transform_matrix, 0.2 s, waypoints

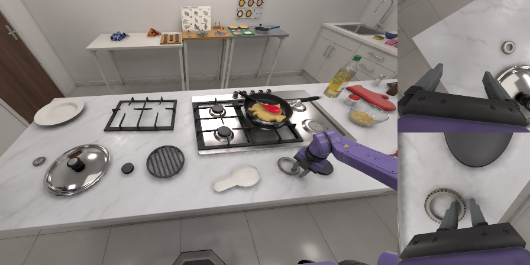R 437 -481 926, 0 0 -100, -85 -52 0, 30. L 388 750 1023, 23 27 -93, 77 -64 0, 94. Base. Head -4 47. Camera 129 -6 1556, 68 -5 -74, -7 -100 0
right matrix: 0.525 -0.851 0.003 0.437 -0.851 -0.525 -0.002 -0.481 0.003 -0.002 -1.000 0.926; gripper: 0.030
left matrix: 0.599 0.767 0.230 0.388 0.717 -0.642 0.273 0.750 0.357 0.001 -0.934 1.023; gripper: 0.094
base: 0.000 0.000 0.000
head: -0.075 0.826

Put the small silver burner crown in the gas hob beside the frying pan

right matrix: 0.525 -0.851 0.004 0.437 -0.851 -0.525 -0.002 -0.481 0.004 -0.002 -1.000 0.926; gripper: 0.005
